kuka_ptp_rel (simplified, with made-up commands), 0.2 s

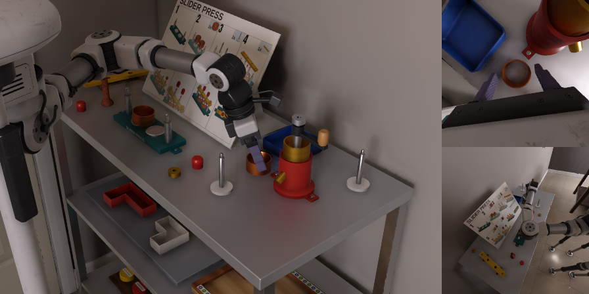R joints -24 92 84 117 99 81 -46, 645 -304 35, 21 -26 -94, -74 -67 1, 78. Torso joints 595. Base. Camera -301 -924 745, 68 52 -52, 61 -79 -1

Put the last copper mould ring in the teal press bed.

PTP_REL {A1 -0.01, A2 -0.64, A3 1.05, A4 0.01, A5 1.04, A6 -0.65, A7 -0.05}
